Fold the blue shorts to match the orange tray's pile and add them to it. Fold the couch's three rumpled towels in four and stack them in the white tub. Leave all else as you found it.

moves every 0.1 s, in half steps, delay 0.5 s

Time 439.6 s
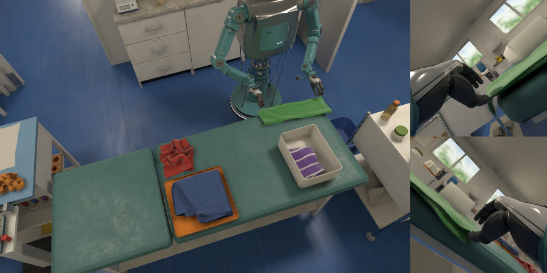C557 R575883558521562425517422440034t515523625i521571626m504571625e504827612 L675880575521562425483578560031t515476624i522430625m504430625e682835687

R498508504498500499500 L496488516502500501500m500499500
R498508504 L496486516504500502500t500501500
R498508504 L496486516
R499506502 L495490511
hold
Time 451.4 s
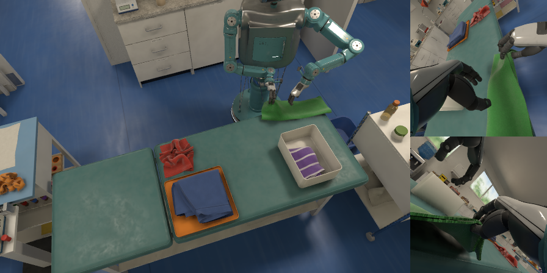C557 R590867551491566425492425434002t518539624i526555625m504556624e525838615 L623852543507600507573490568050t515486624i522421625m504420625e704792582

R524500516500494500500 L524498525500494500500 B508499485
R520500515500494500500 L521500522 B507500487
R518500514 L520502519500496500500 B506500489
R517500511500496500500 L519500517500496500500 B505499490
R513500510500496500500 L514500514500496500500 B504499492
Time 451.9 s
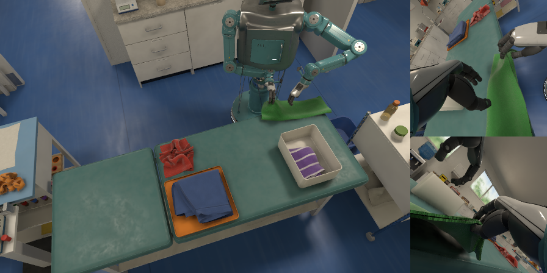C557 R590867551491566426493425434002t518539624i526555625m504556624e525839616 L623852543507599507572490568050t515486624i522421625m504420625e705789578

R510498508 L511500511 B504500493
R508498506500498500500 L508500508500498500500 B503500495
R506500502 L507500505 B502500497
hold
hold
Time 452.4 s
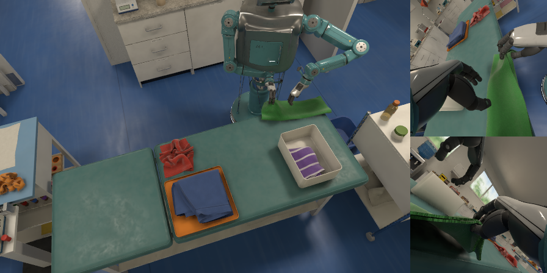C557 R590867551491566426492425434002t518539624i526555625m504556624e525839616 L623852543507600507573490568050t515486624i522421625m504420625e706785574

hold
hold
R502500490
R505498478503500499500
R505498467504500500500
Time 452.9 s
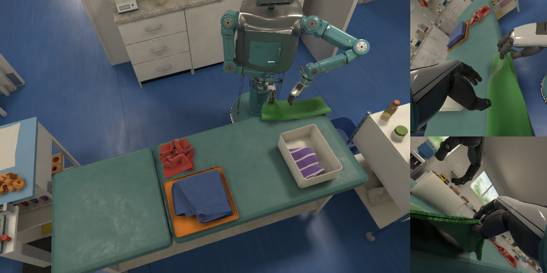C557 R590867551491566426492425434002t518539624i526555625m504556624e525840616 L623852543507600507573490568050t515486624i522421625m504420625e706784574

R505500463504500500500
R503500471504498500500
R502502484505498498500
R498514495
R497526501498500499500
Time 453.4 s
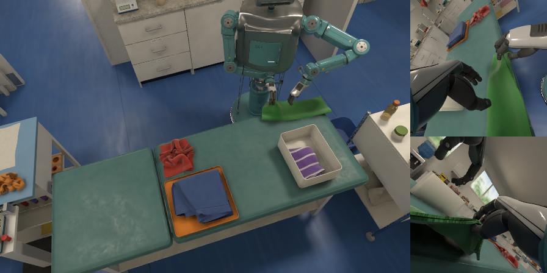C557 R591867547491567427492426433002t518539624i525555625m504556624e526839615 L623852543507600507573490568050t515486624i522421625m504420625e706784574

R497536507
R496538509497500501500
R495536511497500501500
R494532515
R494530519498500499500
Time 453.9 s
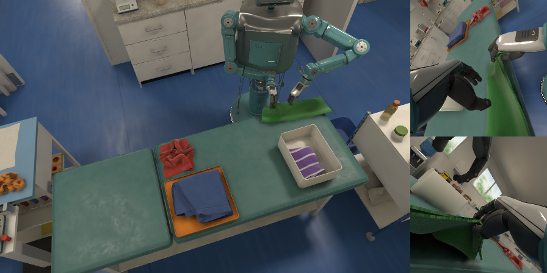C557 R591869543492569428492428431002t518539624i525555625m504556624e527838613 L623852543507600507573490568050t515486624i522421625m504420625e706784574

R493528521497500501500
R493522521
R494518519
R496514516498500499500
R497510512
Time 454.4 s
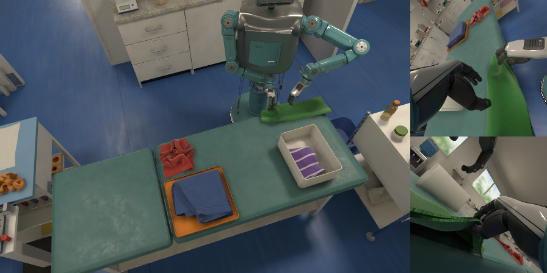C557 R589879547492567427492426433002t518539624i526555625m504556624e529839616 L623852543507600507573490568050t515486624i522421625m504420625e706784574

hold
R499502502
hold
hold
R499500502501498503500t501527487i494482492m501492496
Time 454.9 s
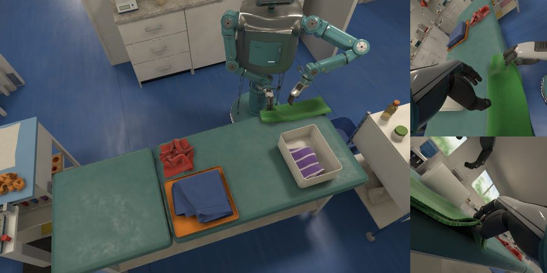C557 R588883551492566425492425435002t518539624i526555625m504556624e529840619 L623852543507600507573490568050t515486624i522421625m504420625e706784574

R499500502501496503500t499515494i495490496m501497499e490498492
R497502501500496500500t498500499i497501499m500503500
R498502499498494499500t499495501i500503500m500504501
R497500501t499492501i500507500m500507501
R497500501500494500500m500505501
R498500499500494500500t500493500i500506500m500505500
R498500499498494499500t500498500i500502500m500502500
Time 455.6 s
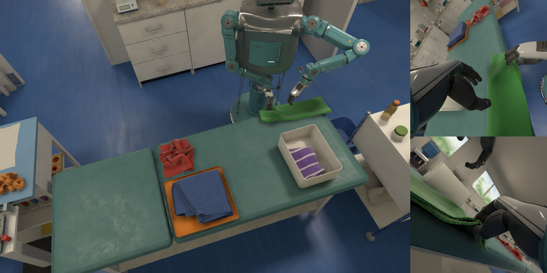C557 R588883552492566425494425434003t516538624i521556625m504556624e528840618 L623852543507600507573490568050t515486624i522421625m504420625e706784574

R500500500498494499500t500496500i500504500m500504500
R498500499500494500500
R498502499500494500500t500495500i500505500m500505500
R496502498500494500500t500498500i500502500m500502500
R499502497502494501500t500495500i500505500m500505500
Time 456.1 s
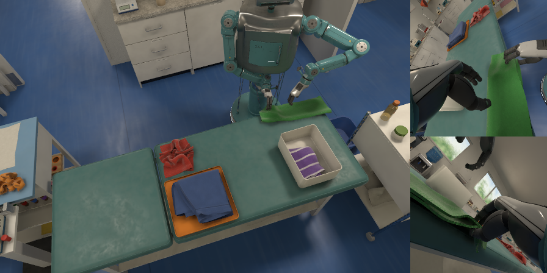C557 R588884552496566425497425434020t515529624i521564625m504564625e525840617 L623852543507600507573490568050t515486624i522421625m504420625e706784574

R499502497502494501500t500497500i500502500m500502500
R499504497t500494500i500506500m500506500
R497504497500494500500t500498500i500502500m500502500
R497502497500494500500t500494500i500506500m500506500
R497502497502494501500t500497500i500502500m500502500
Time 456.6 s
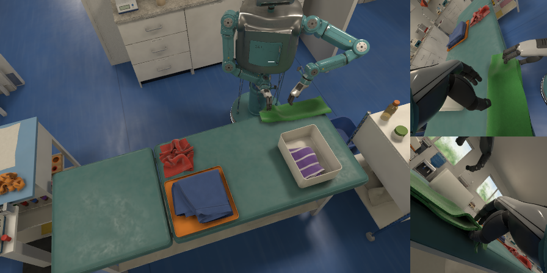C557 R587884552500565424500424435029t515525624i521569625m504569625e523840617 L623852543507600507573490568050t515486624i522421625m504420625e706784574

R499504497502494501500t500494500i500505500m500505500
R499506497500494500500t501498500i500502500m500501500
R499506497500494500500t501494500i500505500m500505500
R499506497500494500500
R499506497500494500500
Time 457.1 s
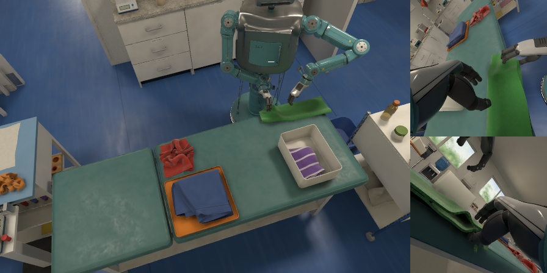C557 R587885551503566425504425434039t515520624i521574625m504574625e520839616 L623852543507600507573490568050t515486624i522421625m504420625e706784574

R499504497t500499500
R499502497500498500500
hold
hold
hold
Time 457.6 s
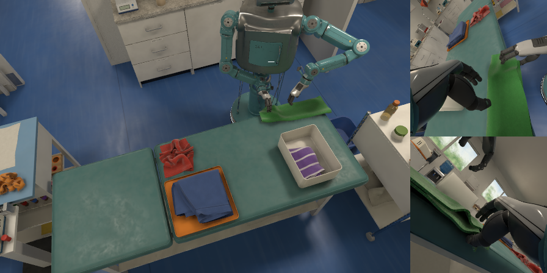C557 R587886550508566426508425434054t515512624i521581625m504581625e517839614 L623852543507600507573490568050t515486624i522421625m504420625e706784574

hold
R496500498499500497500
R491500496499502497500
R484500496498506499500
R481500494498508499500
R481500494500508500500
R481500494500508500500t500502500i500498500m500498500
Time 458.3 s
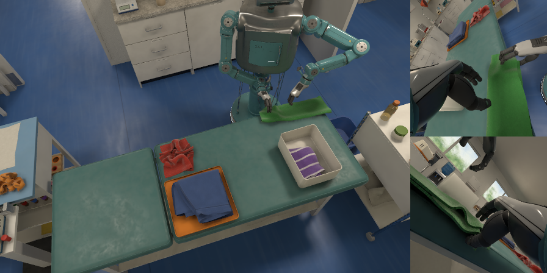C557 R587887550509566426509425434055t515512624i521581625m504582625e517838614 L623852543507600507573490568050t515486624i522421625m504420625e706784574

R483500495500508500500t500505500i500497500m500499500
R486500496500506500500t500503500i500498500m500498500
R492498499t500504500i500498500
R497496501t500510499i500493500m500495500
R499496502t500503500i500497500m500496500
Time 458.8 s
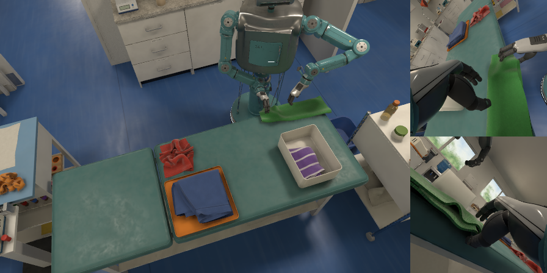C557 R582886548506566425504425435055t515512624i521581625m504582625e516838615 L623852543507600507573490568050t515486624i522421625m504420625e706784574

R501496503t500507499i500495499
R501494503t500499500i500499500m500498500
R501494503t500503500i500497500
R499496502t501512498i500491499m500495499
R499496502502500501500t502523494i499485497m500492498
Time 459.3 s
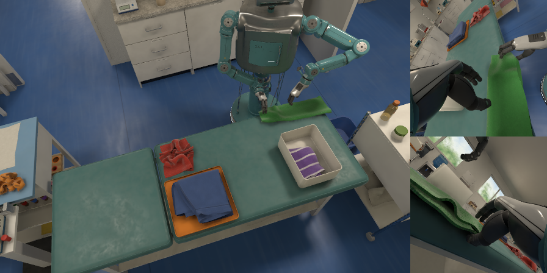C557 R580886548503566425502425434042t516520624i521575625m504578625e515838615 L623852543507600507573490568050t515486624i522421625m504420625e706784574

R499496502t502529490i499481495m500489497
R499498502i499485496m500490498
R499500502t501512496i500490497m500493499
R500500504t501509498
Ri500490498m500496500
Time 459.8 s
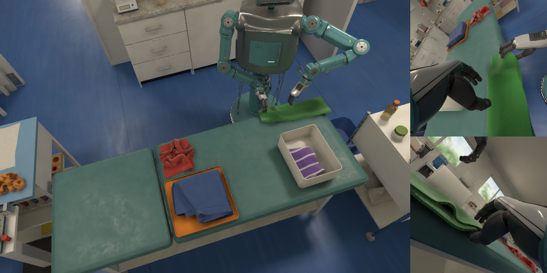C557 R580885548503566425502425434028t516528623i521568624m504573625e514838615 L623852543507600507573490568050t515486624i522421625m504420625e706784574

R499498502
R499498502m500495499
Rt500510497i500488497m500495499
R500500504i500488496
Rt501514495i499486495m500493498
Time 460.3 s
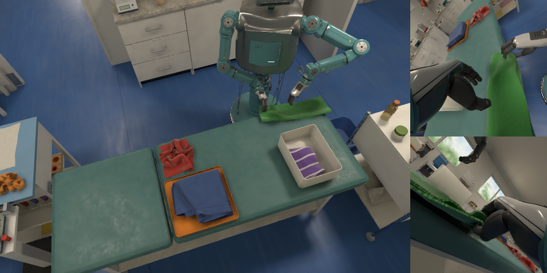C557 R580884549503566425502425434005t517542620i521561623m504563623e514839616 L623852543507600507573490568050t515486624i522421625m504420625e706784574

Rt501518492i499484493m501492497
R499500502t501520491i499482493m501491497
R501500503503500499500t502521490i499481492
R501500503504500500500t501522490m500491496
R499500502504500500500t501522489i498480492m500490496
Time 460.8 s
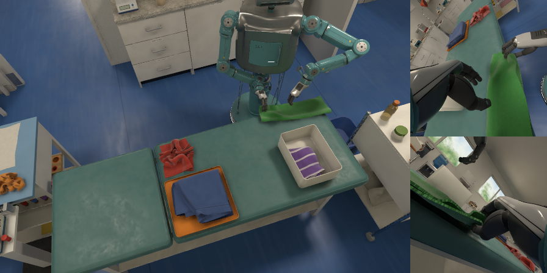C557 R580884550503566425502425434004t517541621i521560625m504561624e513839616 L623852543507600507573490568050t515486624i522421625m504420625e706784574

R499500502504500500500e496498494
R499500502506500500500t502523489
R500500500506500500500i499479491
Rm501490496
Rt501524488
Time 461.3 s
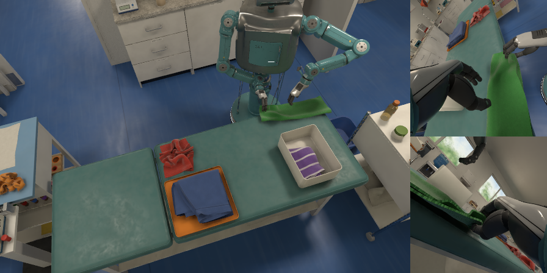C557 R580884550503568426502426432003t517542622i521560625m504560625e513839617 L623852543507600507573490568050t515486624i522421625m504420625e706784574

Ri493483492m500489495
Rt501525488
hold
Ri495482492
Rm501489495
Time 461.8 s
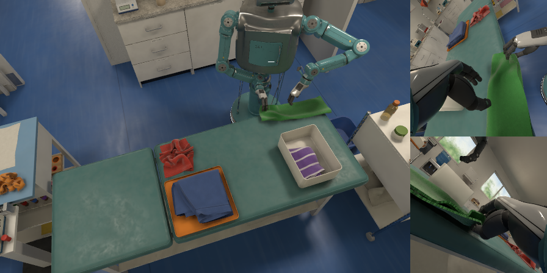C557 R580884551503571429502429429001t518541622i528556624m505560625e512838616 L623852543507600507573490568050t515486624i522421625m504420625e706784574

R500498500 L493500497501502498500
R500496500500502500500 L480500491502508496500
R501492498500504500500 L464500483505514493500
R502488496499504502500 L448500474507518488500
R502486496499504502500 L438500472508522486500
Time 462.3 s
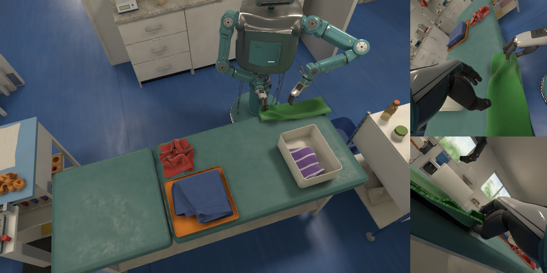C557 R580884551503571429502429429001t516542622i525557625m503560625e512838616 L623852543507600507573490568050t515486624i522421625m504420625e706784574

R502484496500504500500 L433498474510524487500
R502484496500506500500 L432498476510524487500
R502484496499506502500 L431500478508524486500
R502484496497506501500 L431502478508524486500
R502482496 L431502480509522484500
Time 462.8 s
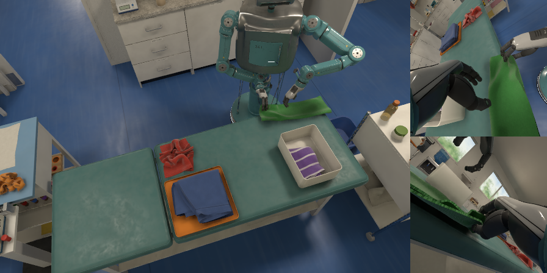C557 R580882550500570429501429430001t516542622i525557625m503560625e513838616 L613852538516598510580481557050t515486624i522421625m504420625e695791562

R502482496500506500500 L427506482509516480500
R502482496500506500500 L423514483507512477500e381498457
R503480499498506499500 L418524483508508475500
R501478498497506501500 L418532483508508475500
R502480496497506501500 L423538487508508475500
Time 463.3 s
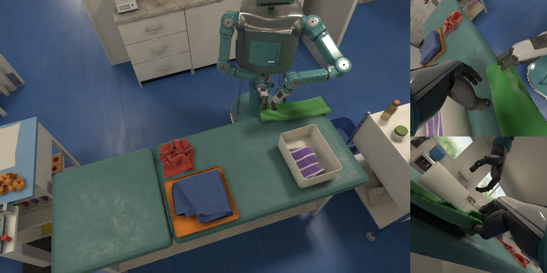C557 R580877549497570428498428430001t516542622i525556625m503560625e514839616 L595852532532594513587466537050t515486624i522421625m504420625e672795546

R503482497497506501500 L431544488507508473500
R503484499498506499500 L441550495506506476500
R503488499500506500500m501488495 L454554502505504483500
R503490499500504500500 L466558509503502488500
R503492499i495481492 L475558513502500490500
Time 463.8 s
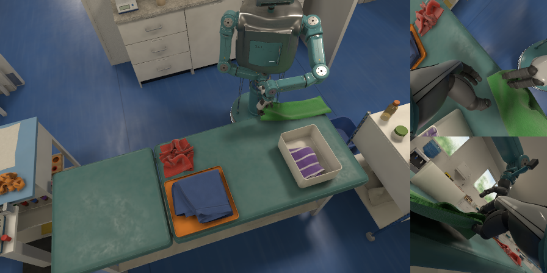C557 R580872548493569428494428431001t516542622i525556625m503560625e516839616 L575858528553583517579444525050t515486624i522421625m504420625e639796540

R500494500t503525488e501498492 L480550516501500492500
R500496500500502500500 L486540514500500496500
Rt502526488i490485493m501488495 L492526508499500497500
L498512504
Rt503526487i492483492
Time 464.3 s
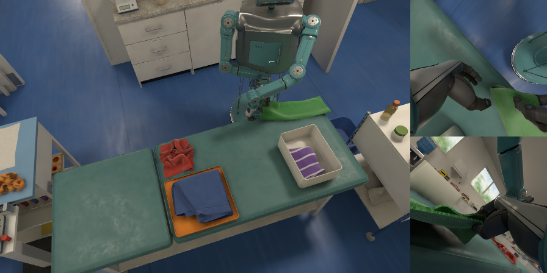C557 R581869548490568428491427432001t516542622i527556625m503560625e518839616 L564872530567572520569430519050t515486624i522421625m504420625e612800548

Ri498480490
hold
Rm503487494
Rt506526487
Ri496480491
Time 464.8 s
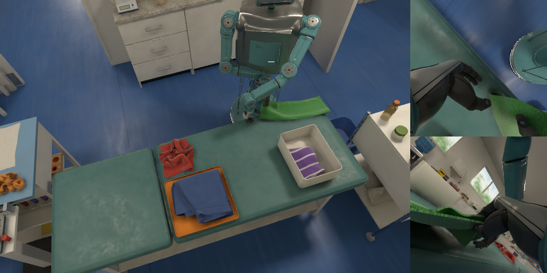C557 R581868548489568428490427432000t512543622i520556625m503559626e518839615 L562878532569570520567428519050t515486624i522421625m504420625e606801553

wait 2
L497486497498500504500t501505500i500495500m500495500
L494468493497500512500
L496444490494500519500
L501426487491500527500e581474452
L508416486491498531500
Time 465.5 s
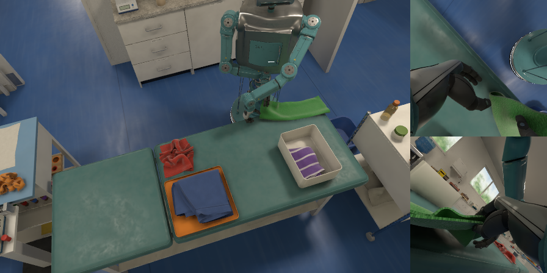C557 R581868548489568428491427432000t514542623i524555625m504560626e518839615 L562878532569570520567428519050t515486624i522421625m504420625e607802553

L519418486491494531500
L534420486491492531500
L547424485491492531500
L558430485492492529500
L564438486491492527500
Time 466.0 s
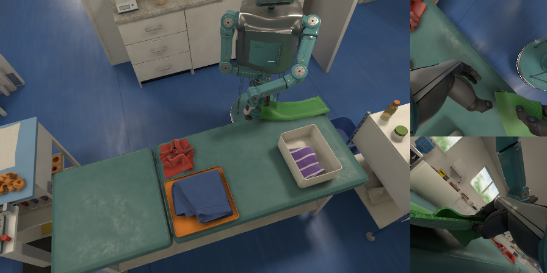C557 R581868548489568428491427432000t514542623i524555625m504560626e518839615 L562863529554583515579444524060t515491624i522416625m504416625e624797543

L572446484492490525500
L578450485493490523500e611480520
L579458488494490519500
L574466490494492515500
L560478492495494511500
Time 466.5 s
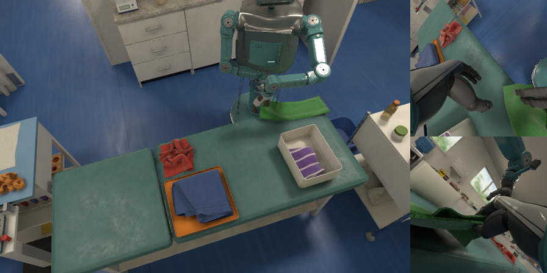C557 R581869548489568428491427432000t514542623i524555625m504560626e518839615 L573844525528595510589470534060t515491624i522416625m504416625e653793540

L546486493497494507500
L528492495
hold
L502500501500500500500
hold
